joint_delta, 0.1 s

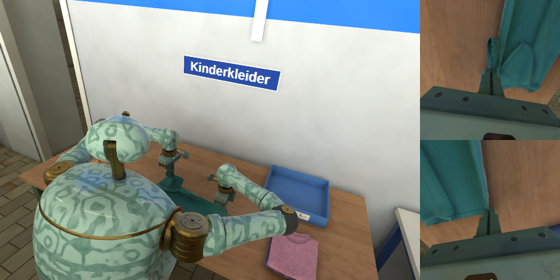R joints 93 50 -87 116 112 -105 11, 476 -211 852, 7 0 -100, 100 -4 7, 3. L joints 109 27 -96 100 124 -102 8, 511 90 908, 4 -1 -100, -99 11 -4, 3. Torso joints 231. Base. Camera -277 -437 1665, 79 33 -51, 42 -90 6

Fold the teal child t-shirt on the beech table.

R498513498536475506526499 L518518486573487513574499 B500500500
